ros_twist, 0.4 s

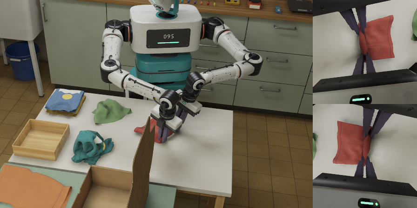R 508 -71 20, -24 -3 -97, 71 68 -19, 8. L 440 1 22, -4 -24 -97, -73 -65 20, 9. Base. Camera 1820 -330 1184, -79 14 -59, 14 99 3

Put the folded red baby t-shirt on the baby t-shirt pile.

right_twist: {linear: {x: 0.000, y: -0.001, z: 0.011}, angular: {x: 0.00, y: 0.00, z: 0.00}}
right_gripper: {position: 0.006}
left_twist: {linear: {x: -0.001, y: -0.003, z: 0.012}, angular: {x: 0.01, y: 0.00, z: 0.00}}
left_gripper: {position: 0.005}
cmd_vel: {linear: {x: 0.000, y: 0.000}, angular: {z: 0.000}}
